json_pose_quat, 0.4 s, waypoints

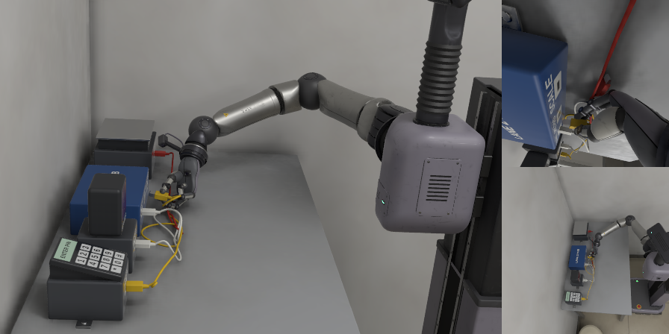R 558 -148 45, 57 82 -5, -27 13 -95, 6, tips 6 27 105, 20 42 104, 7 49 106, -8 36 47. Base. Camera 495 1254 649, -8 -93 -35, -100 6 6
{"arm": {"position": [0.558, -0.148, 0.045], "rotation": [0.682, -0.651, 0.317, -0.104], "gripper": 0.006, "thumb": [0.006, 0.027, 0.105], "index": [0.020, 0.042, 0.104], "middle": [0.007, 0.049, 0.106], "ring": [-0.008, 0.036, 0.047]}, "base": [0.000, 0.000, 0.000]}

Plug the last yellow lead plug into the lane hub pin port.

{"arm": {"position": [0.560, -0.150, 0.044], "rotation": [0.685, -0.650, 0.313, -0.102], "gripper": 0.000, "thumb": [0.015, 0.052, 0.095], "index": [0.018, 0.036, 0.101], "middle": [0.005, 0.038, 0.101], "ring": [-0.008, 0.035, 0.047]}}
